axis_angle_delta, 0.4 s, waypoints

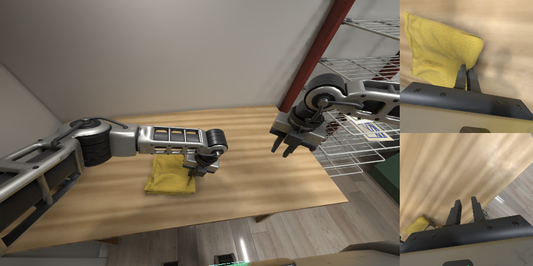R 345 -285 972, 0 0 -100, -62 -78 0, 24. L 363 -3 837, 5 34 -94, -14 -93 -34, 6. Base. Head -6 49. Camera 118 -8 1345, 66 -7 -75, -10 -99 0

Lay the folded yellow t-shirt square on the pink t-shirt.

right position: 0.1 0.0 -0.1; rotation: -0.42 0.09 0.90 0.5
left position: 0.0 0.2 0.0; rotation: 0.99 -0.10 0.01 3.8; gripper: 0.5
base: 0.0 0.0 0.0
head: 0.2 0.0
